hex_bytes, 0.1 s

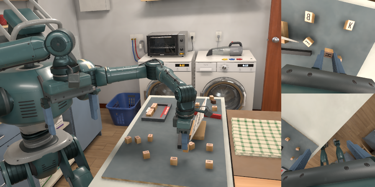R -194 282 616, 0 100 0, -77 0 -64, 110. L 139 526 880, 0 100 0, -30 0 -95, 25. Base. Camera 1456, -2 33 94, 100 7 0

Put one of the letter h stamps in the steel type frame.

80080080080080080000079473A7D48017F489ED3C800800800
